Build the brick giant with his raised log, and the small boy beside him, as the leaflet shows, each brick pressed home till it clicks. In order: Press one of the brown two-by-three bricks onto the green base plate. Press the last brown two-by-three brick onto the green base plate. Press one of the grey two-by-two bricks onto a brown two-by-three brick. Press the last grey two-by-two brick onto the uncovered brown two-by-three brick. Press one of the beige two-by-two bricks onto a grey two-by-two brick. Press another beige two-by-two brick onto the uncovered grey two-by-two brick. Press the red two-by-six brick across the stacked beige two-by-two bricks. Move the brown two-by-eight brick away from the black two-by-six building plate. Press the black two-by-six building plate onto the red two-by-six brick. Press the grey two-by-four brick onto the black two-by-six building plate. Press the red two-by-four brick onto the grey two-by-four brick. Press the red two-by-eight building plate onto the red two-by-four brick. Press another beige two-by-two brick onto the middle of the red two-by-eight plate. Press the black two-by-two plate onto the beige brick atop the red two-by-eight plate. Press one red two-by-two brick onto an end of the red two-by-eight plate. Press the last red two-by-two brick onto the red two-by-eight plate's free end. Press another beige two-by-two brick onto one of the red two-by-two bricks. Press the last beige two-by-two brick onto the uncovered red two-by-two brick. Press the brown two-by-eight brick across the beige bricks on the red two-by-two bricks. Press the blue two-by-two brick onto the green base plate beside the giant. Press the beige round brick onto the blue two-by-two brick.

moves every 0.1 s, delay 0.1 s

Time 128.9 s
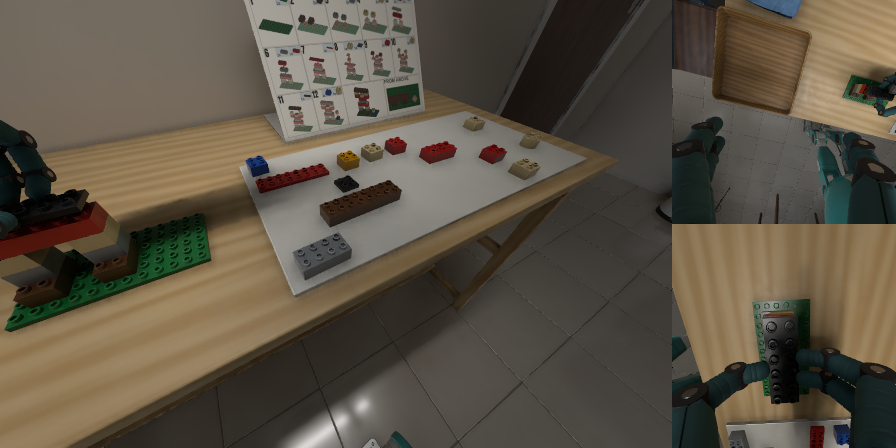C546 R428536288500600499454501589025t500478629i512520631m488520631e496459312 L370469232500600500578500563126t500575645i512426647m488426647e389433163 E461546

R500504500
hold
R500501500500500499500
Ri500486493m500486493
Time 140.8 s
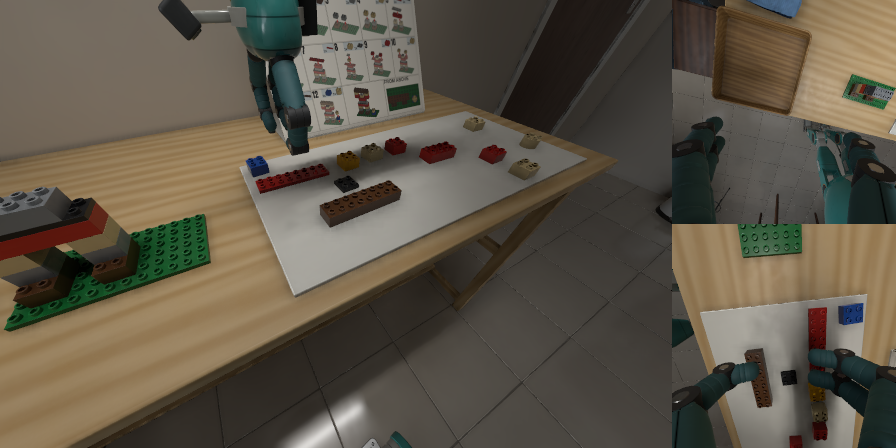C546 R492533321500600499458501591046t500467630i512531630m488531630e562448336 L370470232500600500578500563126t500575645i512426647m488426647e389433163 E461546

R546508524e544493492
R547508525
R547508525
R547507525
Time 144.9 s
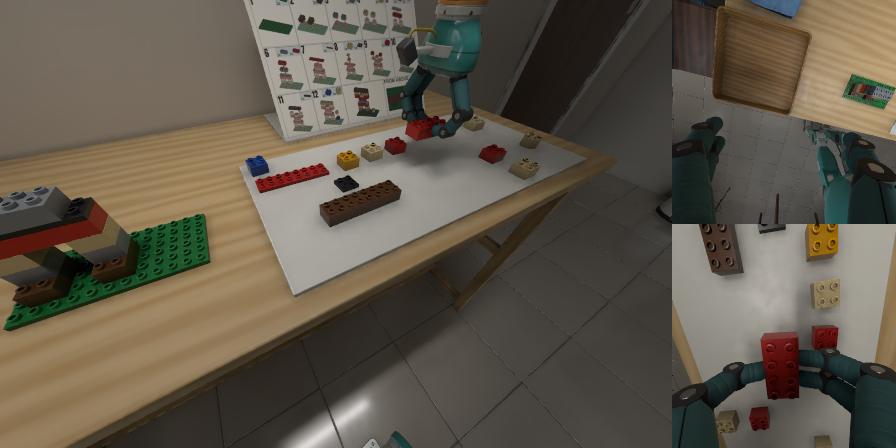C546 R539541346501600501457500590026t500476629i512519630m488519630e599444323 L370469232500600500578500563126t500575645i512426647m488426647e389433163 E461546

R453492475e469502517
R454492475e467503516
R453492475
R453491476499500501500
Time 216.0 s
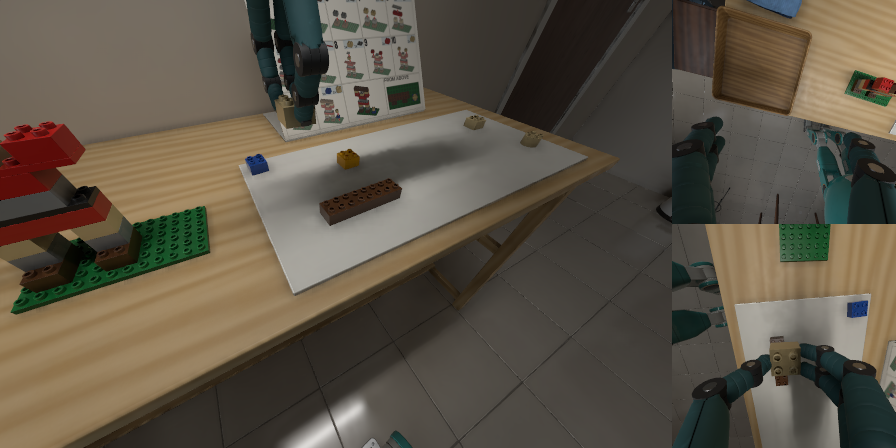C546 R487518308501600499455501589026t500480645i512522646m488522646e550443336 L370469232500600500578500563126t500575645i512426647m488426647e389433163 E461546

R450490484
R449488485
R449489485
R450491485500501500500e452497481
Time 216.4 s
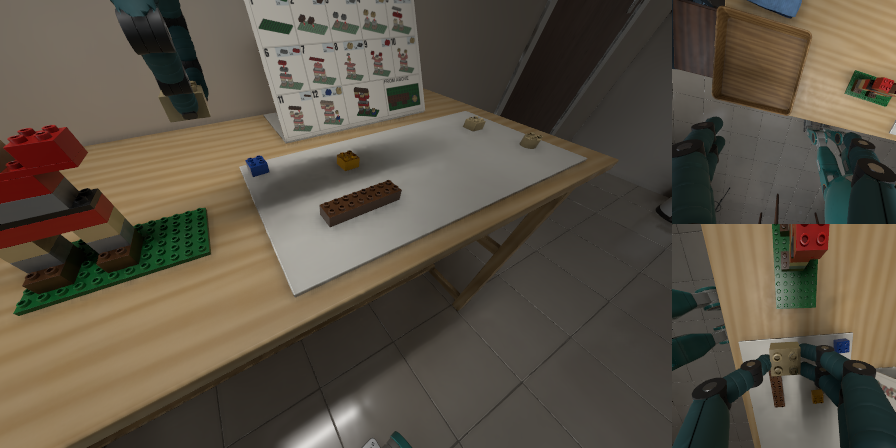C546 R467514302501600499456501590026t500480645i512522646m488522646e533444333 L370469232500600500578500563126t500575645i512426647m488426647e389433163 E461546

R450492484e453497478
R449495484e454501475
R449499485e455505472
R448499485500501501500e457505468
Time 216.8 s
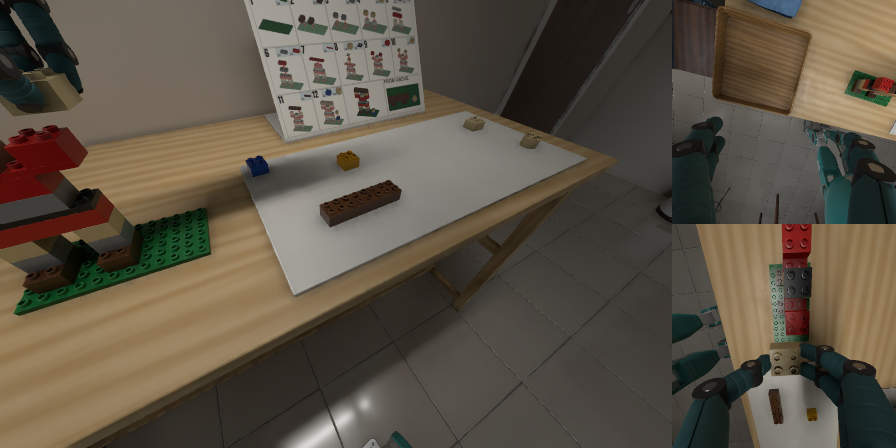C546 R444510295502600499457502590026t500480645i512522646m488522646e512444323 L370470232500600500578500563126t500575645i512426647m488426647e389433163 E461546

R450500485
R457501487
R465502490
R477506494
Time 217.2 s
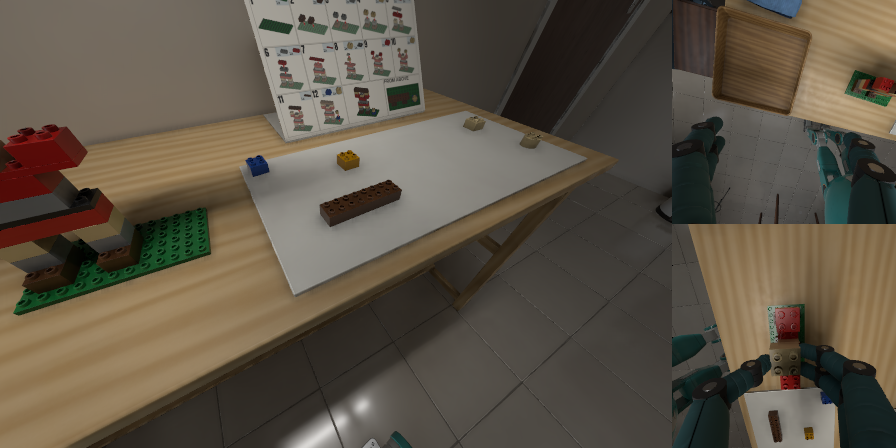C546 R423510289502600498458503591026t500480645i512522646m488522646e494446308 L370469232500600500578500563126t500575645i512426647m488426647e389433163 E461546

R487508497
R495506499
R499503500
hold
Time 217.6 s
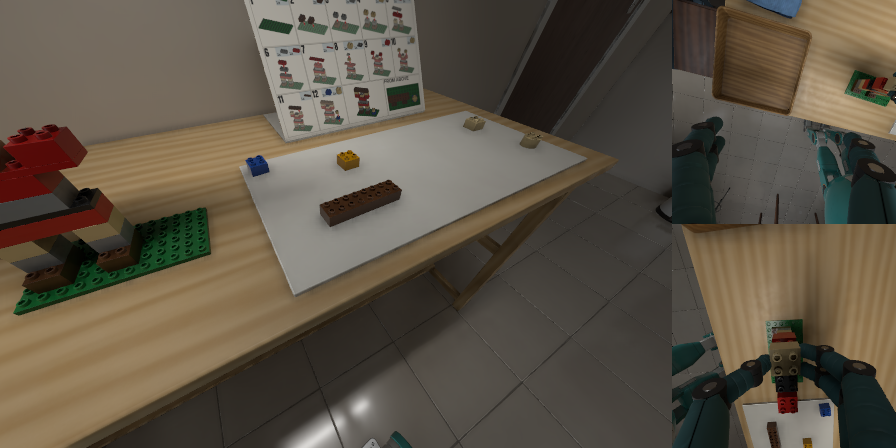C546 R416513287501600498458502591026t500480645i512522646m488522646e488449301 L370469232500600500578500563126t500575645i512426647m488426647e389433163 E461546

hold
hold
R500503500502499500500
R500505499503499500500
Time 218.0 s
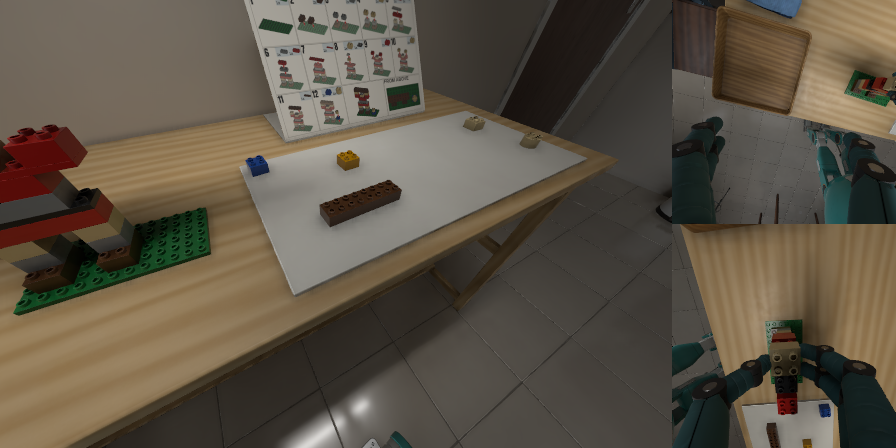C546 R416513287501600499458501591026t500480645i512522646m488522646e488450302 L370469232500600500578500563126t500575645i512426647m488426647e389433163 E461546

R500506498502499500500
R500505500
R500504501
hold
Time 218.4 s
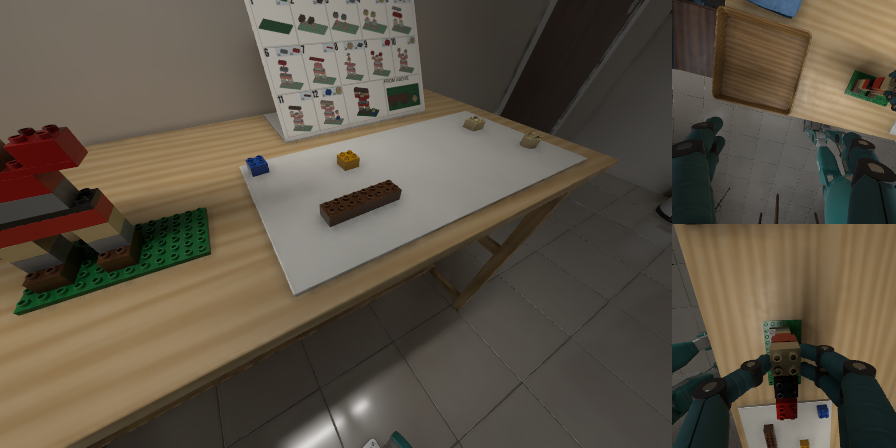C546 R416516287501600501456499590026t500480645i512522646m488522646e488450301 L370469232500600500578500563126t500575645i512426647m488426647e389433163 E461546

R500501500
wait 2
R501504500
R501507500
R501509501
R501510501
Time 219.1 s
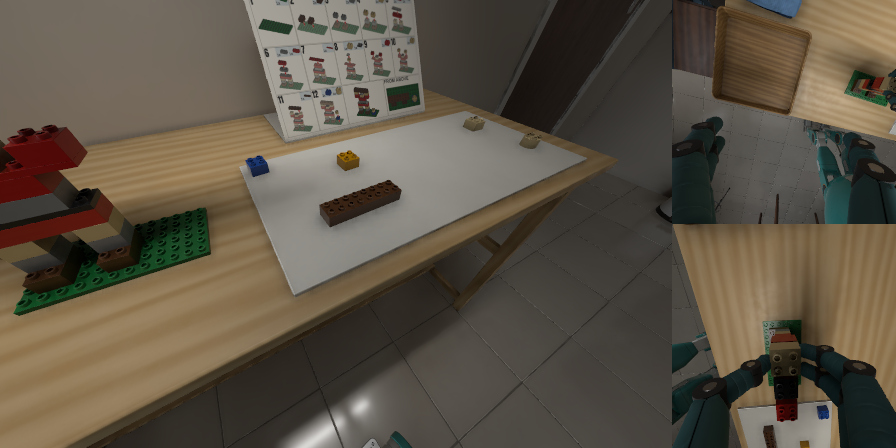C546 R416516287501600501457499590025t500480645i512522646m488522646e488451301 L370469232500600500578500563126t500575645i512426647m488426647e389433163 E461546

hold
R502507501
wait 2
R501503501t500520493i500483494m500482494
R500500500t500507498i500494498m500494498
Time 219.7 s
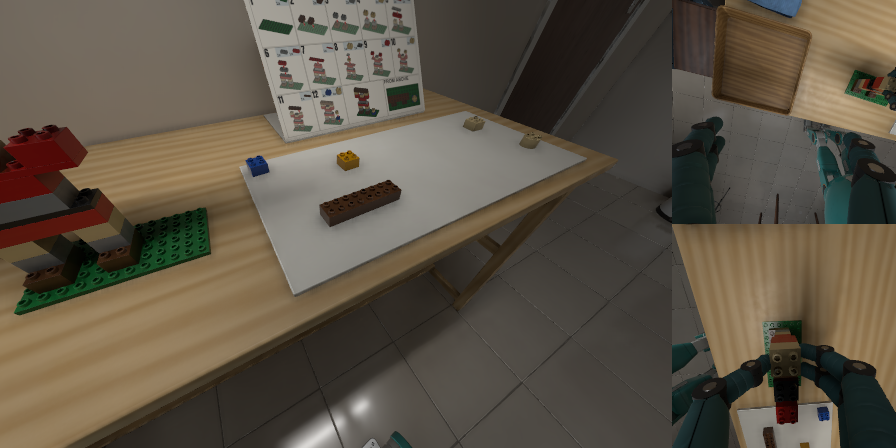C546 R416517287500600501456499590025t500480645i512522646m488522646e488451302 L370470232500600500578500563126t500575645i512426647m488426647e389433163 E461546

R500499500t500499500i500501500m500501500
R500498500t500498500i500502500m500502500
R501490501t500497500i500503500m500503500
R504482502t500497500i500504500m500504500e504486503
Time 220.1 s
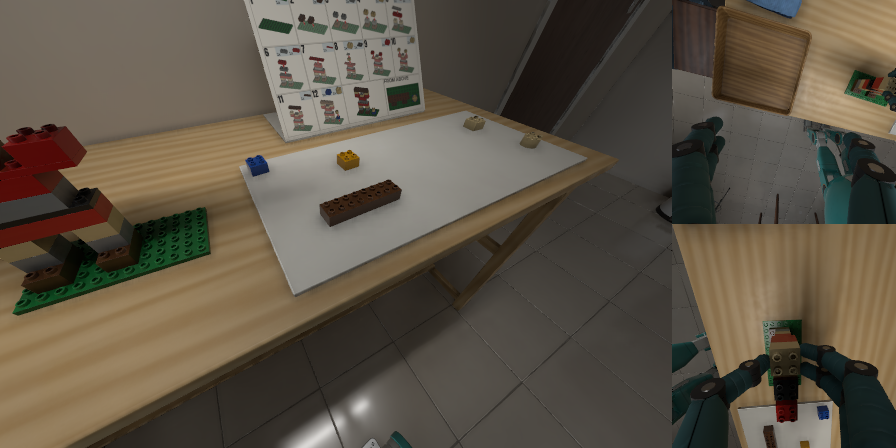C546 R416516287501600501457499590030t500477645i512524646m488524646e488451301 L370469232500600500578500563126t500575645i512426647m488426647e389433163 E461546

R516482509t500488500i500510500m500509500e514483516
R529487517i500508500
R539494524t500492500
R544498527
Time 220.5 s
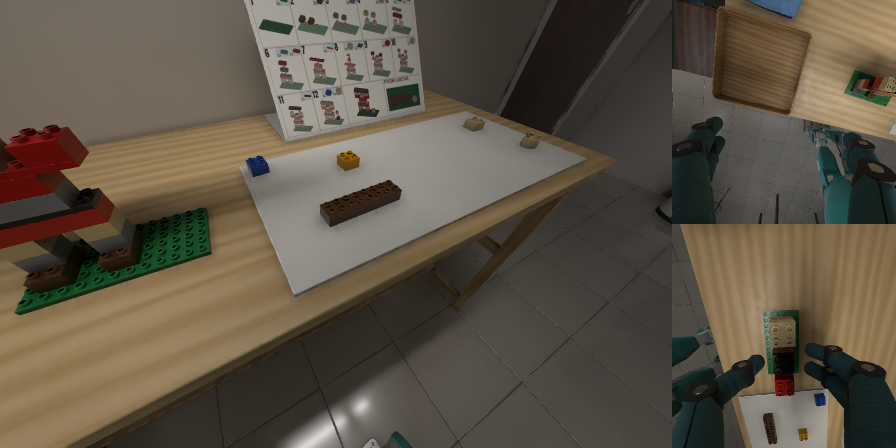C546 R423509291501600502456499590047t500468645i512532646m488531647e494445308 L370469232500600500578500563126t500575645i512426647m488426647e389433163 E461546

R547500528
R547501529e545494531
R547504529e545495526
R547507528e546500523
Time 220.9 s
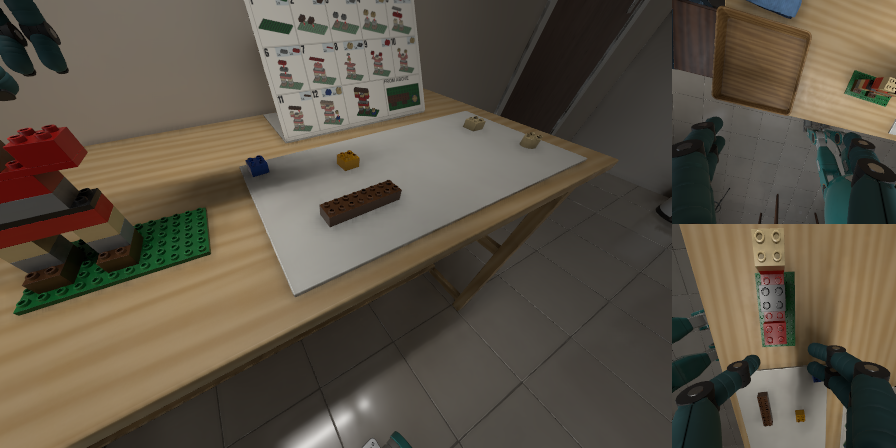C546 R443509303500600502456498590052t500465645i512534646m488533647e513443324 L370469232500600500578500563126t500575645i512426647m488426647e389433163 E461546

R546509528e546502520
R546510528499501499500e547502516
R546510528
R546509528
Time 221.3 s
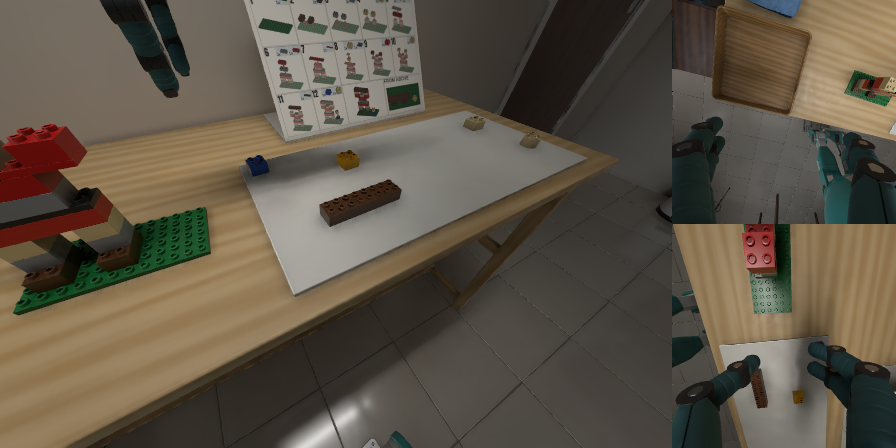C546 R466513317500600501457499590052t500465645i512534646m488533646e540443334 L370469232500600500578500563126t500575645i512426647m488426647e389433162 E461546

R547512528
R546510529
R546510528e547499499
R547510528e546497496
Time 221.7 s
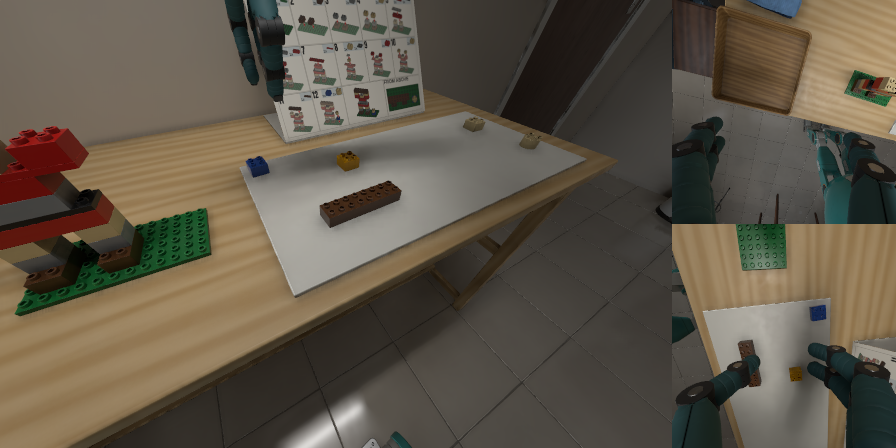C546 R484517327501600501457499590052t500465645i512534646m488533646e556445336 L370470232500600500578500563126t500575645i512426647m488426647e389433163 E461546

R547510528500500500500
R547510528
R546509528
R547510528
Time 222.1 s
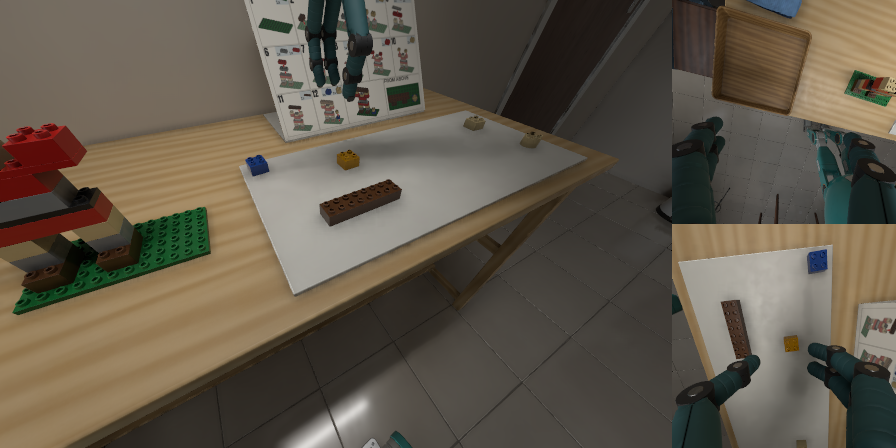C546 R505521340500600501457499590052t500465645i512534646m488533646e576444333 L370469232500600500578500563126t500575645i512426647m488426647e389433163 E461546

R546510528
R546510528
R547510528
R547510528
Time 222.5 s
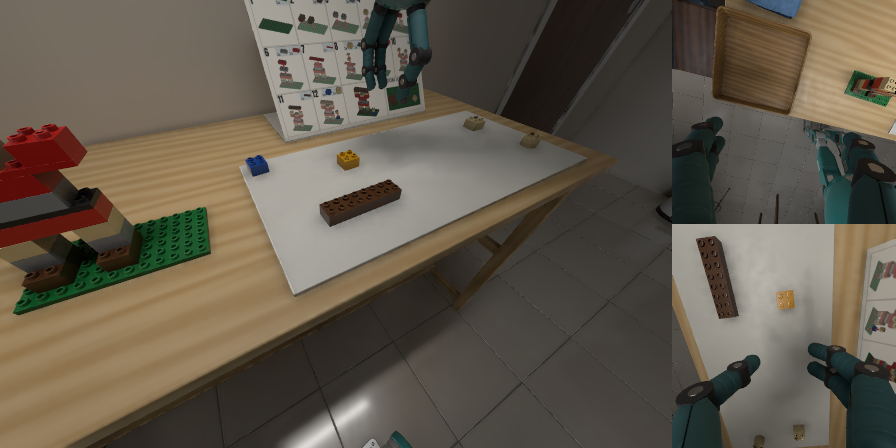C546 R528526353500600501457500590052t500465645i512534646m488533646e594443326 L370469232500600500578500563126t500575645i512426647m488426647e389433163 E461546

R547510528
R547510528
R547510528
R546510528500501500500e508497493
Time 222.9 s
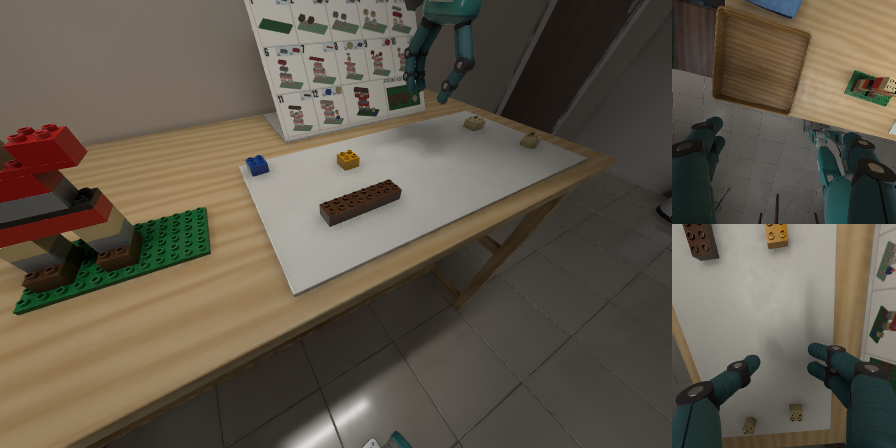C546 R546530364501600500457500590052t500465645i512534646m488533646e600443322 L370469232500600500578500563126t500575645i512426647m488426647e389433163 E461546

R547509528
R546509528
R547511527
R545510527
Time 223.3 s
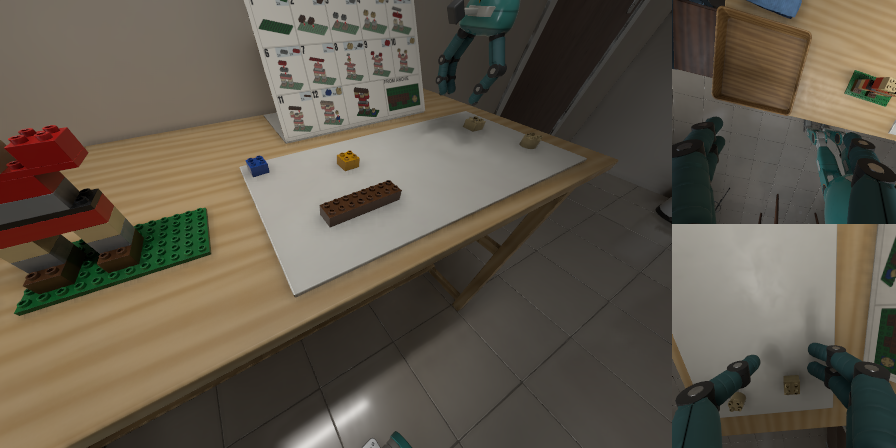C546 R569535378500600500458500591052t500465645i512534646m488533646e603444320 L370469232500600500578500563126t500575645i512426647m488426647e389433163 E461546

R538511523
R529513517
R517514510
R507514505
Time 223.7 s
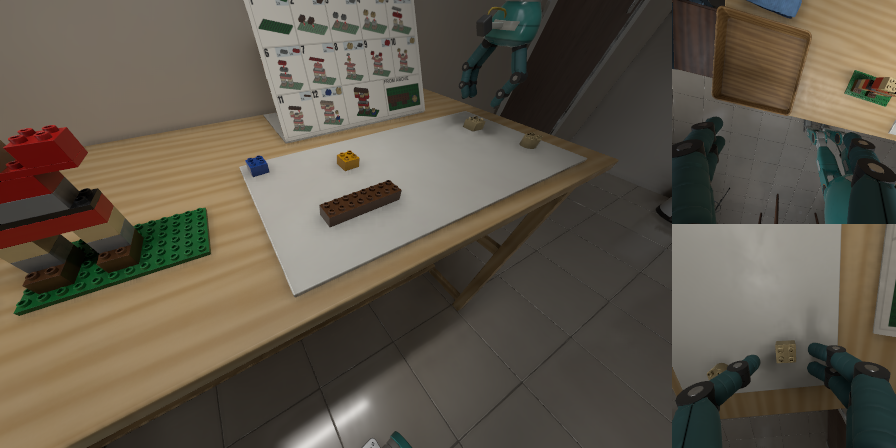C546 R584539386500600500458500591052t500465645i512534646m488533646e601448322 L370469232500600500578500563126t500575645i512426647m488426647e389433163 E461546

R502509501
hold
hold
hold
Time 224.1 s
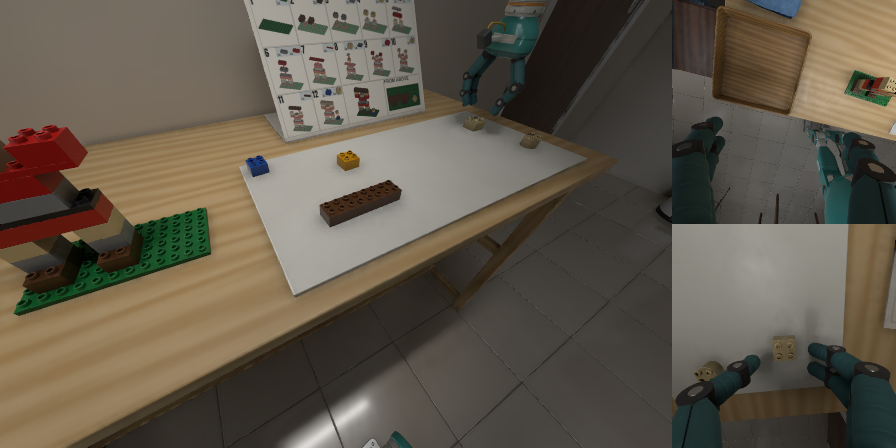C546 R586543387500600500458500591052t500465645i512534646m488533646e600450323 L370469232500600500578500563126t500575645i512426647m488426647e389433163 E461546

hold
R501510502t500505500i500495500m500495500
R502520503
R501521501t500505500m500495500e493509505
R500516501501500500500t500505500i500495500m500495500e494505504
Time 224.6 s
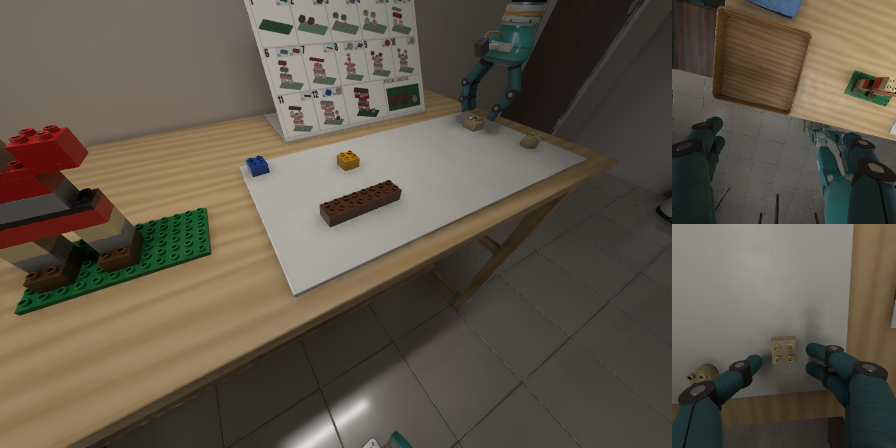C546 R586547388500600500458500591046t500468645i512531646m488530647e599453325 L370469232500600500578500563126t500575645i512426647m488426647e389433163 E461546

R500510500t500505500i500495500m500495500
R500505500t500505500m500495500
Rt500505500i500496500m500495500
Rt500505500i500496500m500495500
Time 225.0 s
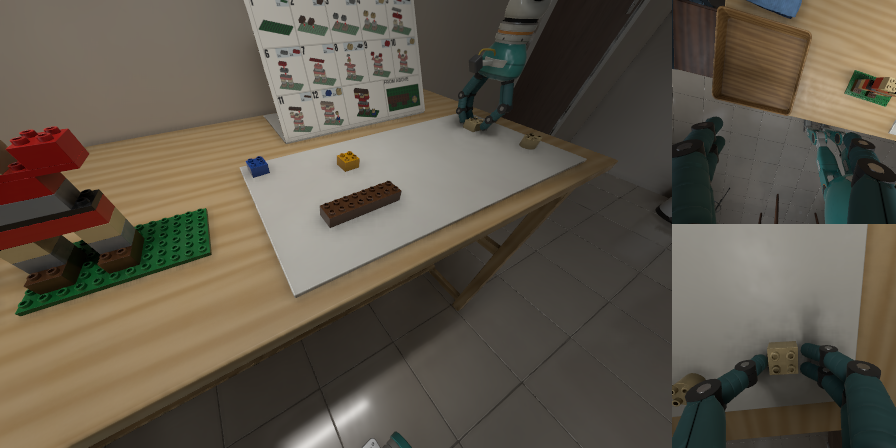C546 R586553388500600501458499591034t500474645i512526646m488525647e597455326 L370470232500600500578500563126t500575645i512426647m488426647e389433163 E461546

Rt500505500i500496500m500495500
Rt500499500i500496500m500501500
Rt500506498i500496499m500495498
Rt500517493i500489496m500487495
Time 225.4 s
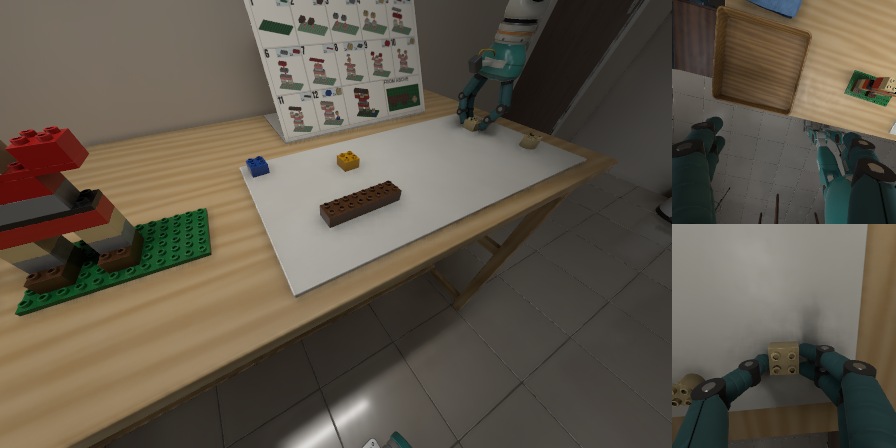C546 R586553388500600501458499591030t500476646i512522647m488523647e597455326 L370470232500600500578500563126t500575645i512426647m488426647e389433163 E461546

Rt500527488i500482493m500479493
Rt500528487i500480492m500478492
R500499500i500480492
R500491500
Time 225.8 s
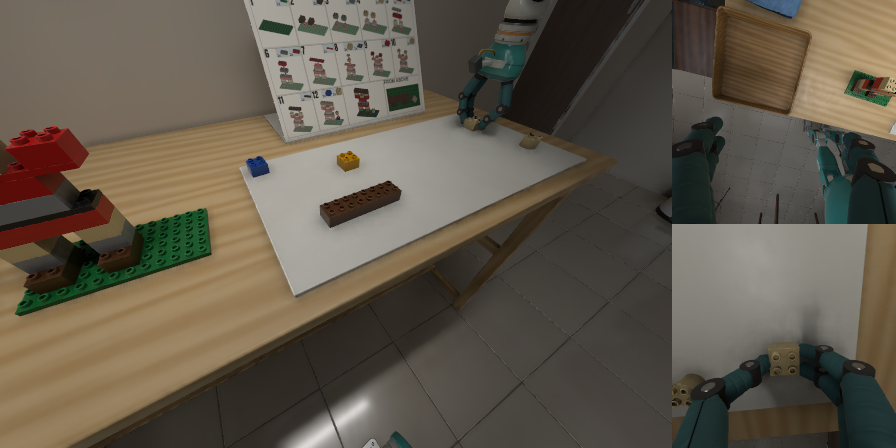C546 R586553388500600501458499591026t500479645i512522646m488521646e597455326 L370470232500600500578500563126t500575645i512426647m488426647e389433163 E461546

R499481499
R494472496
R486468491
R473474483499500500500
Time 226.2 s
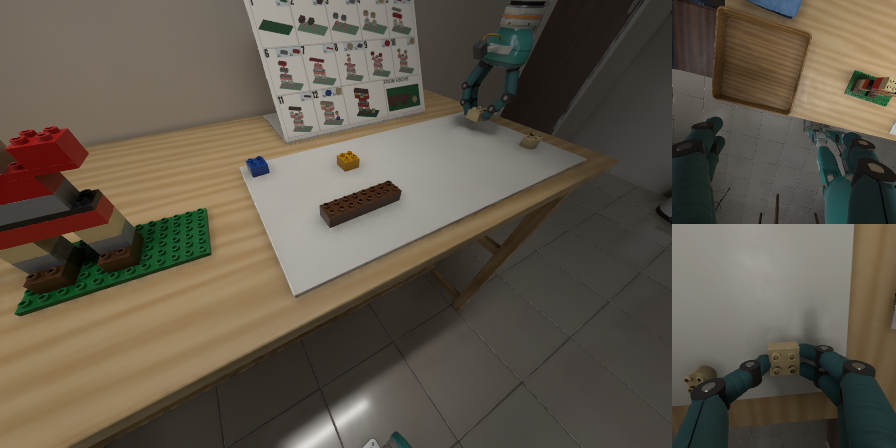C546 R585545387500600501458499591026t500479645i512522646m488521646e600450324 L370470232500600500578500563126t500575645i512426647m488426647e389433163 E461546

R461483476
R455488473
R455489473
R455490473
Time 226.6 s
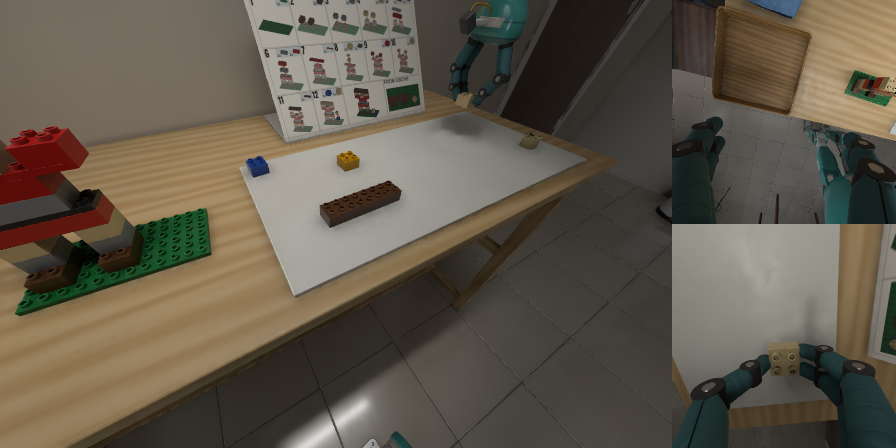C546 R570536378501600501458500591026t500479645i512522646m488521646e603444320 L370470232500600500578500563126t500575645i512426647m488426647e389433163 E461546

R455490473
R454490472
R454490472
R455490472499500500500e486499510
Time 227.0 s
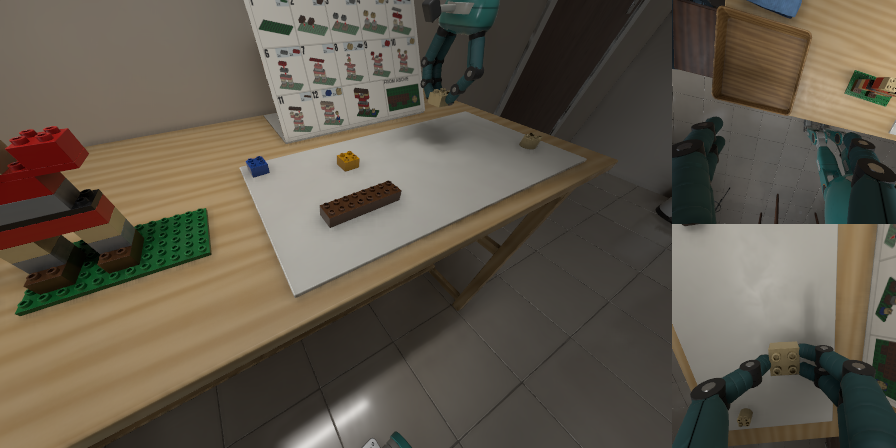C546 R547531364501600501458499591026t500479645i512522646m488521646e600443322 L370470232500600500578500563126t500575645i512426647m488426647e389433163 E461546

R455489472e482498512
R455489473499500501500e479499512
R455491472
R454488473
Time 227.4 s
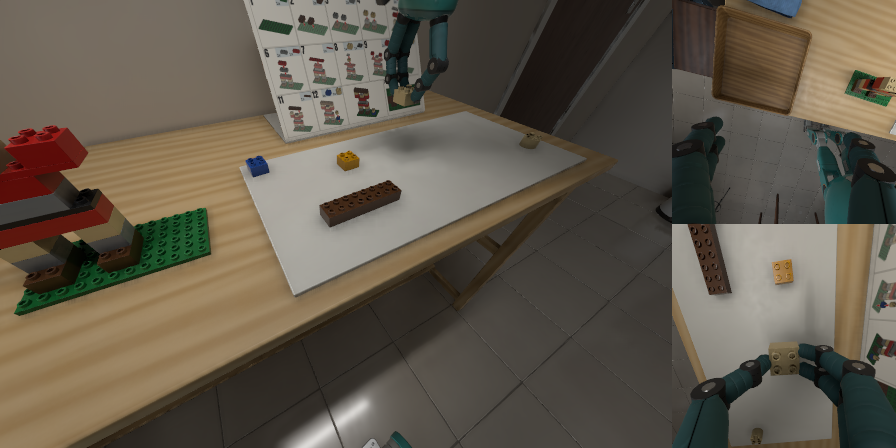C546 R530527354501600500458500591026t500479645i512522646m488521646e593443326 L370470232500600500578500563126t500575645i512426647m488426647e389433163 E461546

R455490472499500500500
R455490472
R455490472
R455490472e460498510
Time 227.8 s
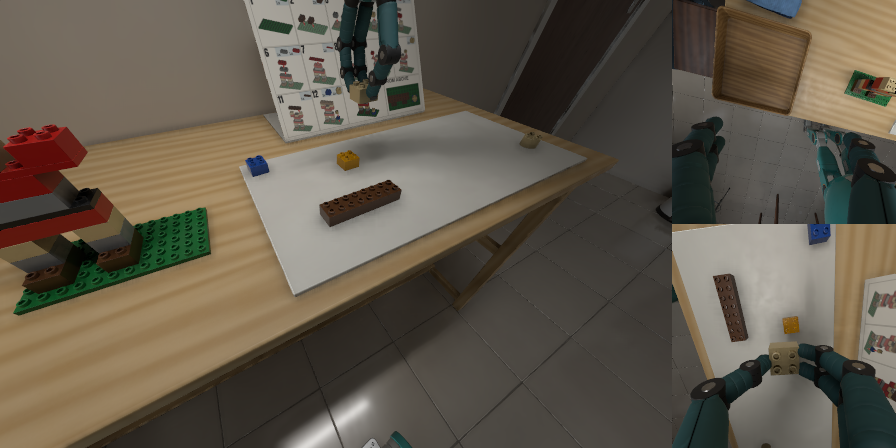C546 R508522340501600500458501591026t500479645i512522646m488521646e577444333 L370469232500600500578500563126t500575645i512426647m488426647e389433163 E461546

R455489472499500500500
R455489472
R455490472
R455490472
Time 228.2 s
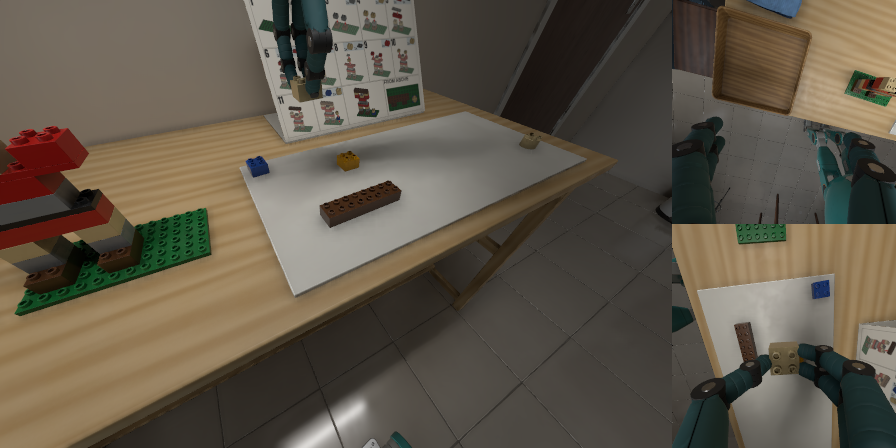C546 R488517328501600499458501591026t500479645i512521646m488521646e557444336 L370470232500600500578500563126t500575645i512426647m488426647e389433163 E461546

R455489472e453496497
R456490472e452495494
R456490472e453497491
R456490472e453499488
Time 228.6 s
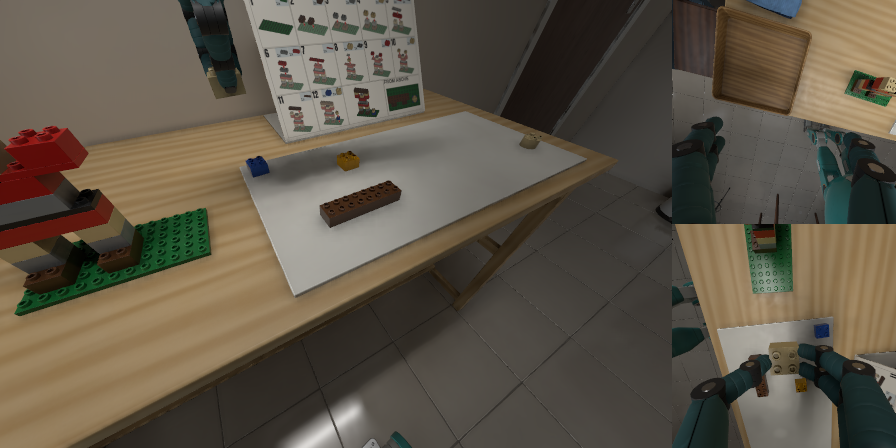C546 R471513317501600499458501591026t500479645i512521646m488521646e541442335 L370469232500600500578500563126t500575645i512426647m488426647e389433163 E461546

R455488473e454497484
R455492472e454499481
R456494473e456500478
R463501477e463503480
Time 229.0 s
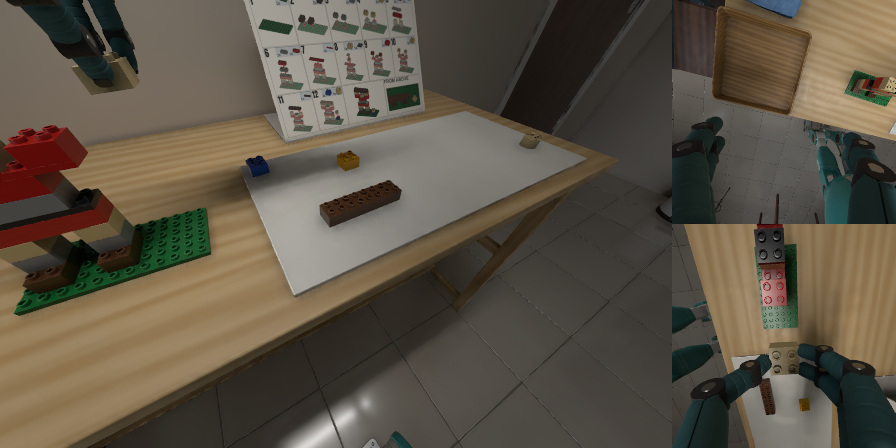C546 R451509305501600499458502591026t500479645i512521646m488521646e520442328 L370469232500600500578500563126t500575645i512426647m488426647e389433163 E461546

R472508482e472506484
R484513490
R493512497
R499509500
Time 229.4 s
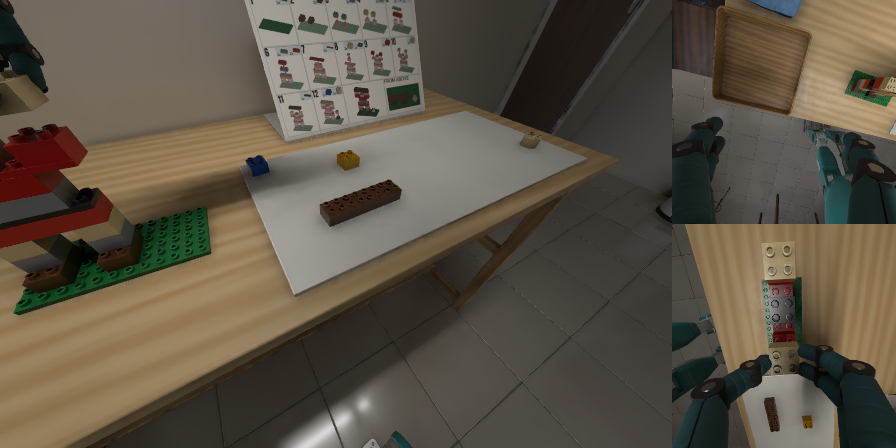C546 R438511297501600499458502591026t500479645i512521646m488521646e508444321 L370469232500600500578500563126t500575645i512426647m488426647e389433163 E461546

hold
R501501500
hold
hold
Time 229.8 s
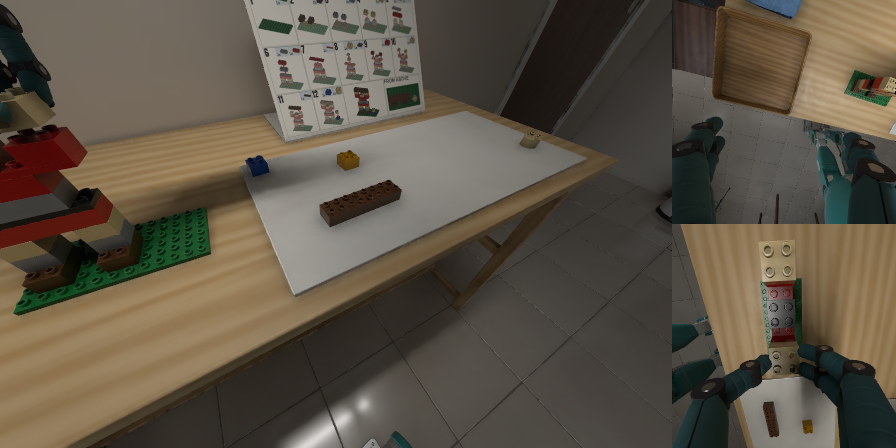C546 R438514297500600499458501591026t500479645i512521646m488521646e507445321 L370469232500600500578500563126t500575645i512426647m488426647e389433163 E461546

hold
R500500500499499502500
R501501500499499504500
R501503500
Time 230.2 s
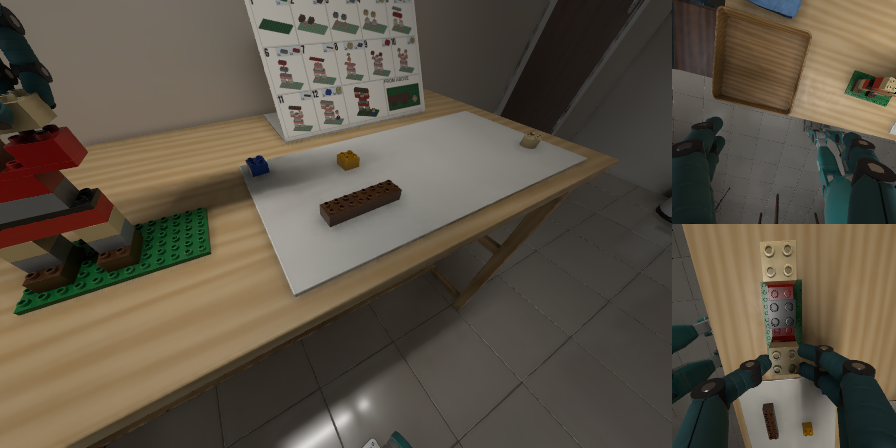C546 R438514297498600498457501590026t500479645i512521646m488521646e509446322 L370469232500600500578500563126t500575645i512426647m488426647e389433163 E461546

R500505501
hold
hold
R500501500
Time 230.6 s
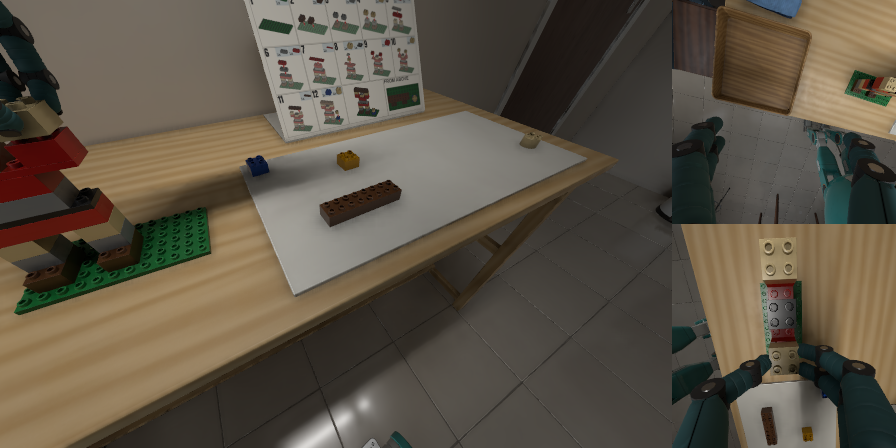C546 R438515297497600498457501590026t500479645i512521646m488521646e509447322 L370469232500600500578500563126t500575645i512426647m488426647e389433163 E461546

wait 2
R500504500
R500507500
R500508500
R500509500
R500507500
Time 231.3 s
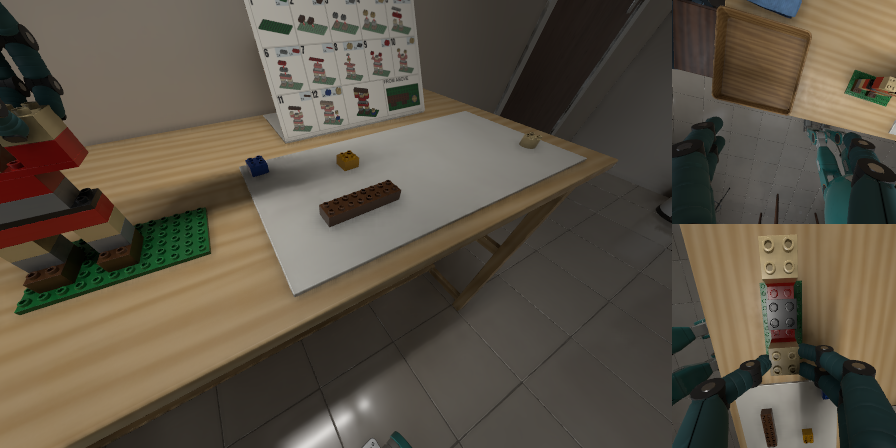C546 R438516297497600498457500590025t500479644i512521646m488521646e509447322 L370469232500600500578500563126t500575645i512426647m488426647e389433163 E461546

R500507500
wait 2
R500503500t500514496i500489497m500488497
R500500500t500500501i500499500m500499500
R500499500t500499500i500501500m500501500
